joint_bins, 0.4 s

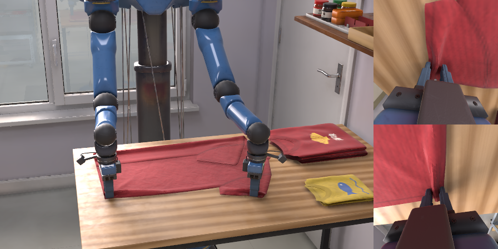R joints -1 35 65 0 -99 -98, 634 -204 15, 0 0 -100, 99 16 0, 22. L joints 9 46 44 0 -89 -120, 676 312 15, 1 0 -100, -93 36 -1, 28. Torso joints 657. Base. Camera 2230 -127 944, -91 11 -39, 12 99 1

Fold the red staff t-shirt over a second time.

128 125 134 128 125 127 27 129 121 141 129 122 127 32 128 128 128 128
